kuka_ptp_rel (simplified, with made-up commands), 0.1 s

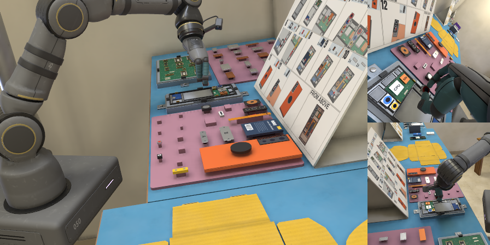R joints -42 28 11 74 -37 100 123, 408 255 46, 0 -3 -100, 35 -94 3, 5, tips 15 26 90, 15 51 91, 5 37 55. Torso joints 367. Base. Camera 667 -633 352, -32 86 -39, 95 28 -14

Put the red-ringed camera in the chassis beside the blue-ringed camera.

PTP_REL {A1 -0.96, A2 4.47, A3 -0.33, A4 -6.56, A5 -0.65, A6 1.72, A7 -1.17}
GRIP(0.0)
